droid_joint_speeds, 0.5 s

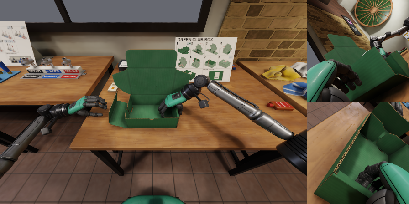R joints 65 41 -55 95 90 -74 -48, 512 -90 17, 0 0 -100, 2 100 0, 64, tips 15 7 124, 21 85 126, 4 85 125, -13 80 122, -27 82 109. L joints 27 46 -10 75 139 -81 -93, 512 255 49, 19 -80 -57, -13 56 -82, 44, tips 15 -17 124, 21 -76 125, 4 -77 125, -13 -77 122, -28 -79 109. Torso joints 173. Base. Head 0 32. Camera 181 0 438, 71 0 -70, 0 -100 0

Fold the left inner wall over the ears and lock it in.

[0.00, 0.00, 0.00, 0.00, 0.00, 0.00, 0.00, 0.35, 0.000, 0.000, 0.000, 0.000, 0.000, 0.000, 0.000, 0.000, 0.000, 0.000, 0.000, 0.000, 0.000, 0.000, 0.000, -0.03, -0.12, -0.09, 0.26, -0.03, 0.27, 0.06, 0.54, 0.000, 0.000, 0.000, 0.000, 0.000, 0.000, 0.000, 0.000, 0.000, 0.000, 0.000, 0.000, 0.000, 0.000, 0.000, 0.002, 0.000, 0.000, 0.000, 0.00, 0.00]
